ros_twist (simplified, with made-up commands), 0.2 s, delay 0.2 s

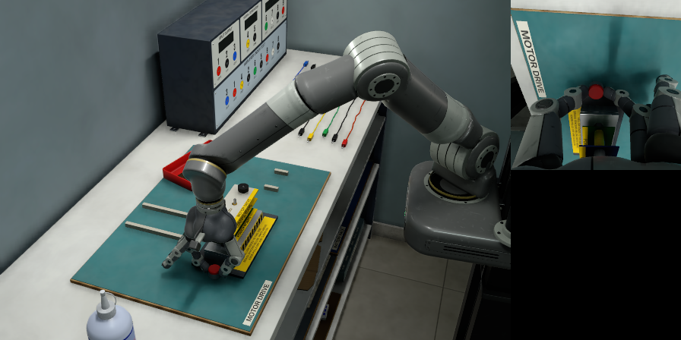R 579 267 53, 0 0 -100, 99 -10 0, 24, tips 0 -24 175, 30 109 170, 0 23 178, -30 107 170. Base. Camera 207 1214 992, 23 -80 -55, -96 -27 -1

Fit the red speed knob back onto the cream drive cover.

twist: {linear: {x: -0.003, y: -0.015, z: 0.217}, angular: {x: 0.01, y: -0.01, z: -0.04}}
gripper: {position: 0.009}
thumb: {thumb_x: 0.000, thumb_y: 0.000, thumb_z: 0.000}
index: {index_x: 0.000, index_y: -0.007, index_z: 0.003}
middle: {middle_x: 0.000, middle_y: 0.000, middle_z: 0.000}
ring: {ring_x: 0.000, ring_y: 0.000, ring_z: 0.000}
cmd_vel: {linear: {x: 0.000, y: 0.000}, angular: {z: 0.00}}
